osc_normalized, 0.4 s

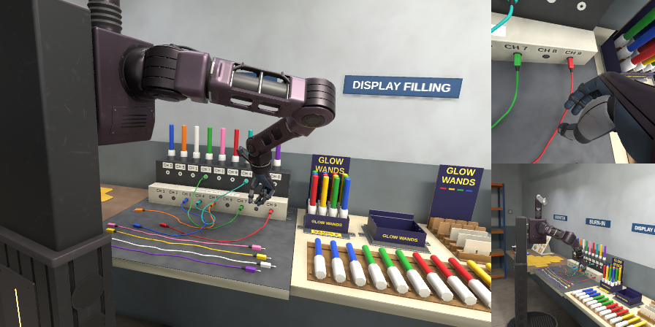R 408 -224 115, -26 27 -93, 86 -38 -35, 20, tips 13 23 105, 20 55 105, 5 56 105, -8 33 56, -18 33 50. Base. Camera -379 -569 421, 88 43 -20, 45 -89 5

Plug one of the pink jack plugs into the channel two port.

[-0.180, -0.131, -0.111, -0.201, -0.188, 0.364, 0.51, 0.000, 0.000, 0.000, 0.000, 0.000, 0.000, 0.000, 0.000, 0.000, 0.000, 0.000, 0.000, 0.000, 0.000, 0.000, 0.000, 0.000, 0.000]
